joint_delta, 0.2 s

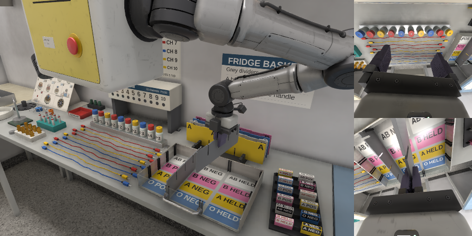R joints 69 52 -117 132 48 -69 -84, 286 -217 202, 0 0 -100, -9 -100 0, 4. L joints 10 56 -14 122 61 -102 32, 393 369 310, 6 -6 -100, -6 -100 5, 94. Torso joints 607. Base. Camera -354 -528 609, 72 56 -41, 61 -79 -1

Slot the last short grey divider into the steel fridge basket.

R468498469477445531450496 L501500500499500500500500 B500500500
